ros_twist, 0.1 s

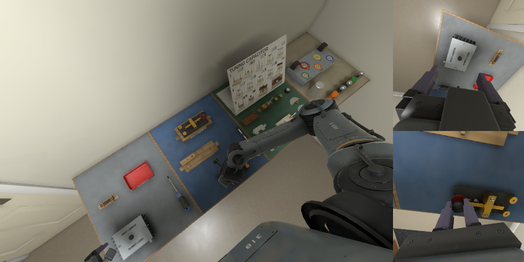R 201 -204 64, 0 -1 -100, 31 -95 1, 26. L 221 325 219, 11 -9 -99, 99 14 10, 94. Base. Head -36 69. Camera 205 -33 956, 29 -22 -93, -59 -81 0

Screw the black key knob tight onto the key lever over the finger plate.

right_twist: {linear: {x: 0.004, y: 0.007, z: -0.001}, angular: {x: 0.02, y: -0.05, z: -2.11}}
right_gripper: {position: 0.015}
left_twist: {linear: {x: 0.000, y: 0.000, z: 0.000}, angular: {x: 0.00, y: 0.00, z: 0.00}}
left_gripper: {position: 0.094}
cmd_vel: {linear: {x: 0.000, y: 0.000}, angular: {z: 0.00}}
head: {pan: 0.00, tilt: 0.00}
